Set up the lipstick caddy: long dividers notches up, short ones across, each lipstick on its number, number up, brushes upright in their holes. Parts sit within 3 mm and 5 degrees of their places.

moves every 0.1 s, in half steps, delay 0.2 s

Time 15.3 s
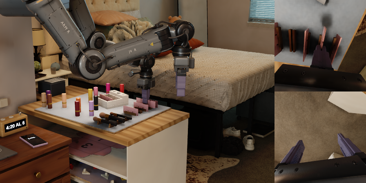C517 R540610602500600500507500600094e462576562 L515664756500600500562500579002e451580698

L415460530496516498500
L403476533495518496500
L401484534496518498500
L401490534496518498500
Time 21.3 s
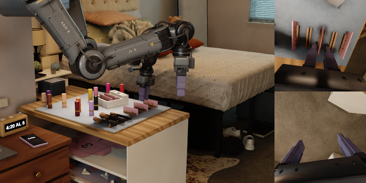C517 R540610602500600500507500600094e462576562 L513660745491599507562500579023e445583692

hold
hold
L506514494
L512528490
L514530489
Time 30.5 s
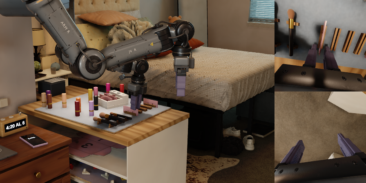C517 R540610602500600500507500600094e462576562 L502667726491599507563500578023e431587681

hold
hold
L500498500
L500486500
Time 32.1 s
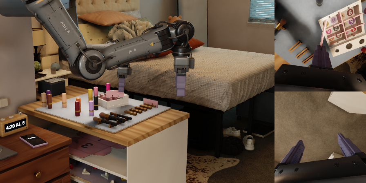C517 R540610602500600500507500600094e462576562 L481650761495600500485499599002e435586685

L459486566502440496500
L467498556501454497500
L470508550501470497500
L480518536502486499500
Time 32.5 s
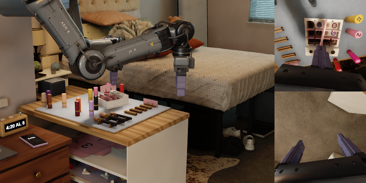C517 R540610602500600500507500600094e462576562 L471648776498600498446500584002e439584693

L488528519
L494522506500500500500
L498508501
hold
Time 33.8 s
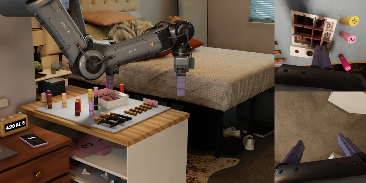C517 R540610602500600500507500600094e462576562 L468655781498600499440500580002e441582698

L496508498
L496508498
L499508498498500501500
L503508501498500504500
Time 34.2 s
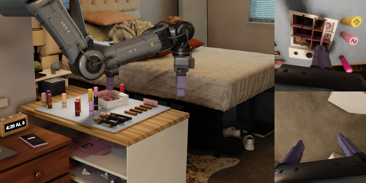C517 R540610602500600500507500600094e462576562 L468657781498600499441500580002e441582698

L504508502495500508500
L502508503495500508500
L502508503494500506500
L501510502496500505500
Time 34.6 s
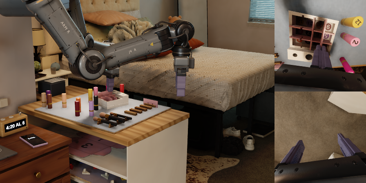C517 R540610602500600500507500600094e462576562 L468659781494600496441499580002e442581701

L501510502498500504500
L501510502
L501510502
L500510500
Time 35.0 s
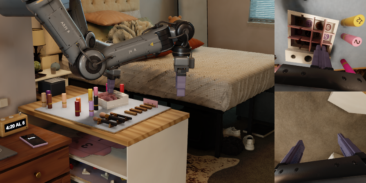C517 R540610602500600500507500600094e462576562 L468661781490599493441499580002e443579705

L500510500
L501508502
L501504502
hold
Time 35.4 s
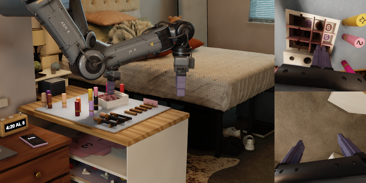C517 R540610602500600500507500600094e462576562 L468663781490599494441499580002e443579705

hold
L501500502500500500512
hold
hold
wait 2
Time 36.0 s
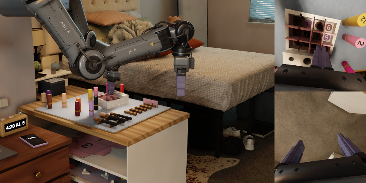C517 R540610602500600500507500600094e462576562 L468663781490599493441500580008e444579705

hold
L501496497
L502482499
L508470497500502500509
L529464489500508500500
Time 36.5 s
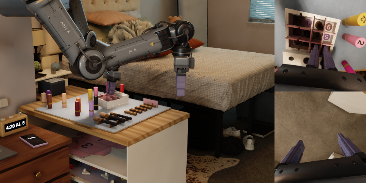C517 R540610602500600500507500600094e462576562 L469662781490599493441500580014e443579705

L549468481500518500500
L557482478500536500500
L558496480500554500500
L572506476499562498500
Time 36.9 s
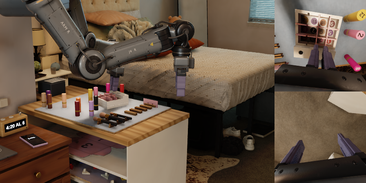C517 R540610602500600500507500600094e462576562 L476655778490599495449499586018e444580702

L590510469499562498500
L596510468500562500500
L596510468500562500500
L596510468499562498500
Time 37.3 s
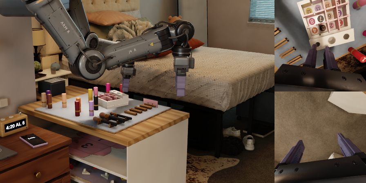C517 R540610602500600500507500600094e462576562 L493657772488599500494500600023e448579703

L594510469499560498500
L588508471499556498500
L577508472499550498500
L558506480500538500500
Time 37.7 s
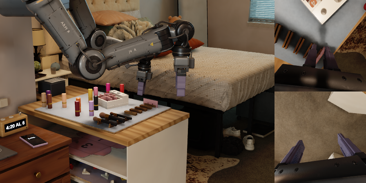C517 R540610602500600500507500600094e462576562 L514659766489599504539500592023e458574706

L536504486500524500500
L517502494499512498500
hold
L500500500
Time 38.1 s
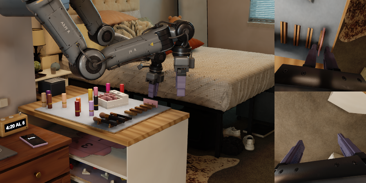C517 R540610602500600500507500600094e462576562 L525660762491599507561500579023e464571707

hold
L502504499
L507516496
L512526490
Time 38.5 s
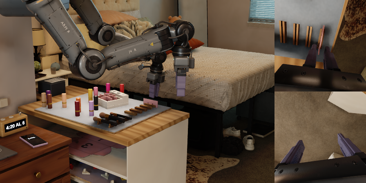C517 R540610602500600500507500600094e462576562 L526661761491599506562500579023e464571707

L514528489503500501500
L509524492503500501477
L505514497
hold
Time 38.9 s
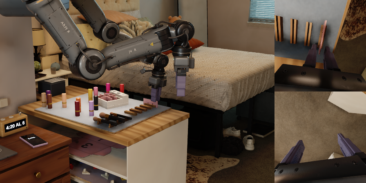C517 R540610602500600500507500600094e462576562 L528666759491599508562500579023e470567708

hold
hold
hold
hold
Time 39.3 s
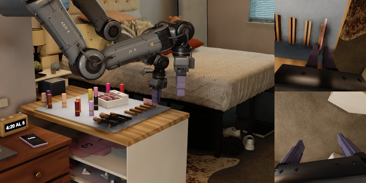C517 R540610602500600500507500600094e462576562 L528667759491599508562499579003e471566708

hold
L500496500
L500482500
L497464499
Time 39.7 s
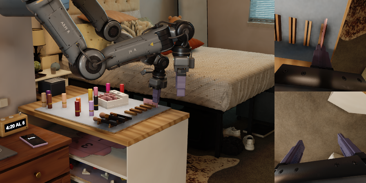C517 R540610602500600500507500600094e462576562 L528666759491599508562500579002e470566708

L481446503
L465436508500496500500
L451450512499480498500
L448470511499462498500
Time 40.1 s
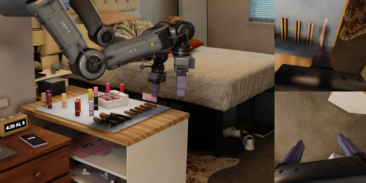C517 R540610602500600500507500600094e462576562 L524656760491599508561499579002e460574705

L445484511499448498500
L443490510500442496500
L432492512500438496500
L421496514501438497500
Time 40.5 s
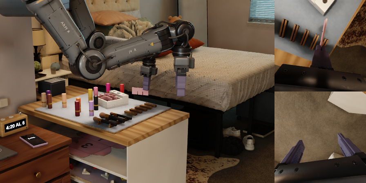C517 R540610602500600500507500600094e462576562 L513651762492600504529498596002e452579700

L418496516501438497500
L418496516500440496500
L416496517500440496500
L421496517501440497500
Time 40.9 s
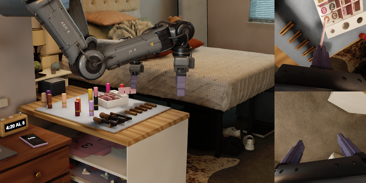C517 R540610602500600500507500600094e462576562 L495649766495600500481499598002e444583694

L436498515501444497500
L451504509499454498500
L467514507500474500500
L477520505
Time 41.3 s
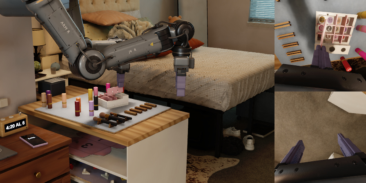C517 R540610602500600500507500600094e462576562 L480649769498600498443500582002e440585690

L488514503
hold
hold
L502500499
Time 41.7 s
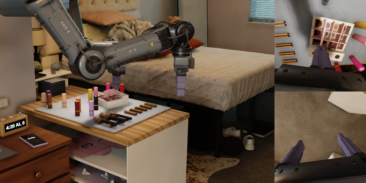C517 R540610602500600500507500600094e462576562 L477652770497600499440499580002e439585690

L502502499
L502506499
L500508500
L500510500
L500512500
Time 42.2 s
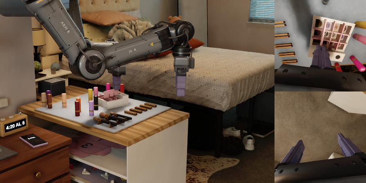C517 R540610602500600500507500600094e462576562 L477653769497600499440499580002e439585690

L500512500
L500510500
L499508498
L496508498e508500497
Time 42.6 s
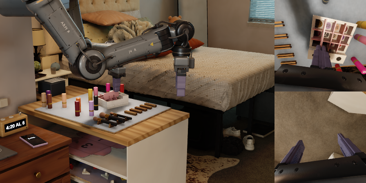C517 R540610602500600500507500600094e462576562 L477656769497600499441499580002e440585690

L496508498
L502508499
L503508501498502504500
L504508502494502506500
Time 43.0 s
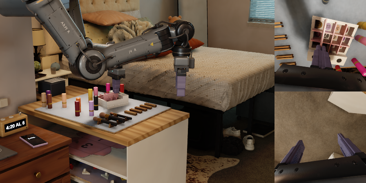C517 R540610602500600500507500600094e462576562 L477658769497600499441499580002e441585690

L504508502493500507500
L503510501494500506500
L501510502496500505500
L500510500
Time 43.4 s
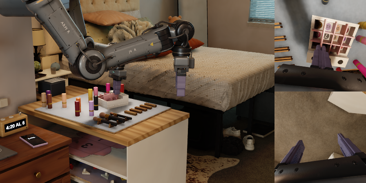C517 R540610602500600500507500600094e462576562 L477660769492600494441500581002e442583694

L500510500
L500512500
L500512500
L500510500
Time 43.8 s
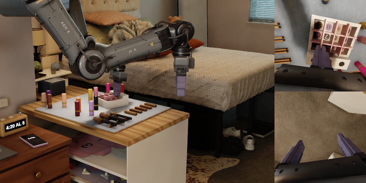C517 R540610602500600500507500600094e462576562 L477662769491599493441500581002e443583696

L500506500
hold
hold
L500500500500500500512
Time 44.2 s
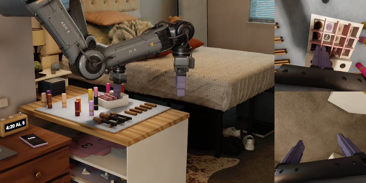C517 R540610602500600500507500600094e462576562 L477663770491599493441500581002e444582696

hold
hold
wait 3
L500492500
L499474498
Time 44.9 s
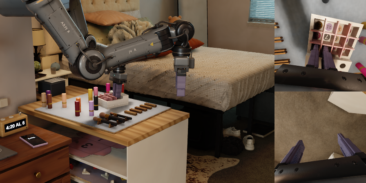C517 R540610602500600500507500600094e462576562 L477663770491599493441500581014e444582696

L487458491500500500523
L463446479500502500500
L444450467502512492500
L435470461503534479500
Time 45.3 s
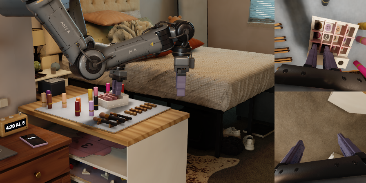C517 R540610602500600500507500600094e462576562 L475656768491599493441500581035e438584692

L429488455506550472500
L417496448508550471500
L408500444506546472500
L404502442506544475500
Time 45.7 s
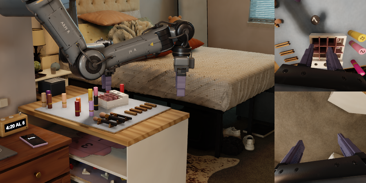C517 R540610602500600500507500600094e462576562 L460650759506600498466504594037e437588670

L407500443507542477500
L412500442507542477500
L426502450503536479500
L447502465502526485500
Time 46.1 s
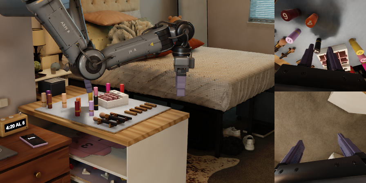C517 R540610602500600500507500600094e462576562 L439650746525597498499503600037e456584664

L468500480502516492500
hold
L497500499
hold
